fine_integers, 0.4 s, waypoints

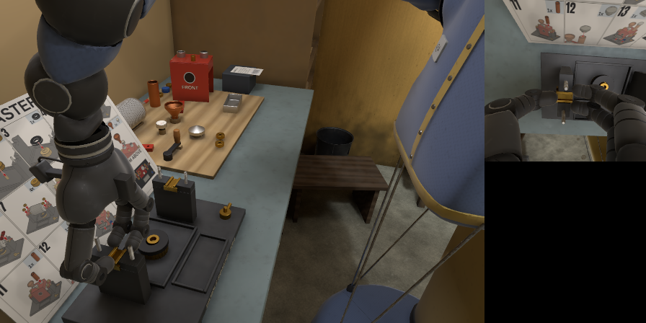R 651 373 903, -1 0 -100, -9 -100 0, 21, tips 0 -24 159, 15 20 160, -15 20 160. Camera 420 673 1293, 13 -83 -55, -98 -18 3
65073,37251,90262,31367,-1443,-212,2125,0,-2382,15863,1517,1999,15987,-1517,1988,16022

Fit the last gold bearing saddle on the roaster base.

65083,37176,90266,31359,-1439,-220,2131,0,-2475,15900,1517,2099,15991,-1517,2087,16023
